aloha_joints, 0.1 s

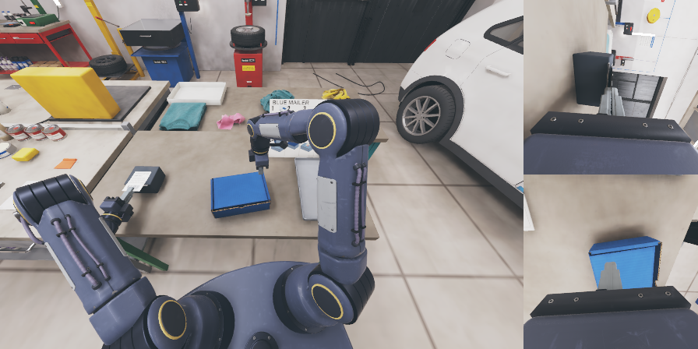R joints -23 41 -13 86 -12 60 -66, 516 -122 1018, -2 0 -100, -100 9 2, 0. L joints 20 57 -38 95 -51 -85 -65, 581 432 964, 97 -24 -9, 9 -2 100, 0. Torso joints 580. Base. Camera 49 -16 1588, 61 -14 -78, -23 -97 0
[0.358, 0.998, -0.657, 1.662, -0.890, -1.476, -1.133, 0.00, -0.393, 0.707, -0.232, 1.497, -0.216, 1.050, -1.148, 0.00, 0.580, 0.000, 0.000, 0.000]

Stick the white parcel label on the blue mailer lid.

[0.351, 0.941, -0.697, 1.725, -0.923, -1.523, -1.126, 0.00, -0.392, 0.708, -0.232, 1.497, -0.216, 1.048, -1.149, 0.00, 0.581, 0.000, 0.000, 0.000]
